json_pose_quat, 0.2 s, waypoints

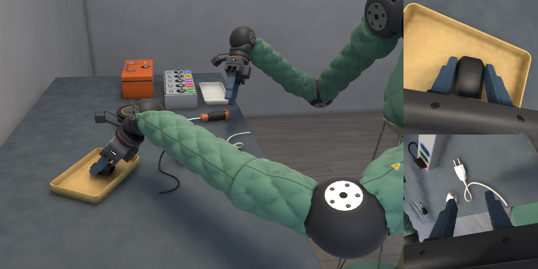R 496 -408 110, 39 53 -75, -47 -59 -66, 43. L 920 -264 24, 61 -32 -73, -47 -88 0, 41. Camera 908 592 528, -27 -85 -45, -95 30 0
{"right": {"position": [0.496, -0.408, 0.110], "rotation": [0.335, -0.885, 0.306, -0.104], "gripper": 0.043}, "left": {"position": [0.920, -0.264, 0.024], "rotation": [0.088, 0.903, -0.223, 0.357], "gripper": 0.041}}

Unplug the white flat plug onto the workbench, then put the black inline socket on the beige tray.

{"left": {"rotation": [0.088, 0.903, -0.223, 0.356], "gripper": 0.060}}
